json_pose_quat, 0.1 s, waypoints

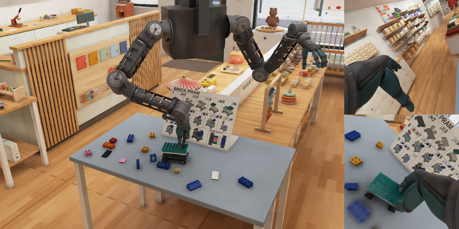R 337 -208 99, 20 -12 -97, -83 50 -23, 33, tips 15 20 125, 23 67 124, 6 69 124, -10 41 66. L 450 437 466, 34 -1 -94, -94 0 -34, 96, tips 15 12 123, 21 -106 124, 4 -106 125, -13 -107 122. Base. Camera 1733 -706 959, -86 28 -42, 32 95 -2
{"right": {"position": [0.337, -0.208, 0.099], "rotation": [0.056, -0.487, 0.866, -0.103], "gripper": 0.033, "thumb": [0.015, 0.020, 0.125], "index": [0.023, 0.067, 0.124], "middle": [0.006, 0.069, 0.124], "ring": [-0.010, 0.041, 0.066]}, "left": {"position": [0.450, 0.437, 0.466], "rotation": [0.120, -0.696, 0.697, -0.127], "gripper": 0.096, "thumb": [0.015, 0.012, 0.123], "index": [0.021, -0.106, 0.124], "middle": [0.004, -0.106, 0.125], "ring": [-0.013, -0.107, 0.122]}, "base": [0.000, 0.000, 0.000]}

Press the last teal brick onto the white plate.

{"right": {"position": [0.335, -0.211, 0.083], "rotation": [0.056, -0.487, 0.865, -0.107], "gripper": 0.042, "thumb": [0.015, 0.019, 0.124], "index": [0.025, 0.079, 0.126], "middle": [0.007, 0.077, 0.127]}, "left": {"position": [0.448, 0.437, 0.467]}, "base": [0.000, 0.000, 0.001]}
